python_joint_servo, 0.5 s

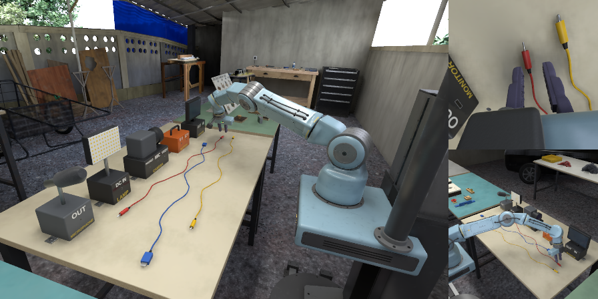R joints 22 72 -37 46 1 68 35, 634 -459 57, -5 -34 -94, -100 10 2, 25. Torso joints 531. Base. Camera 242 806 508, 26 -88 -40, -95 -30 5
arm.servo_j([0.383, 1.264, -0.647, 0.796, 0.015, 1.193, 0.616])
arm.gripper.move(0.025)
torso.move(0.531)
base.move(0.000, 0.000, 0.000)

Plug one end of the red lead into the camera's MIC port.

arm.servo_j([0.405, 1.341, -0.633, 0.738, 0.031, 1.159, 0.641])
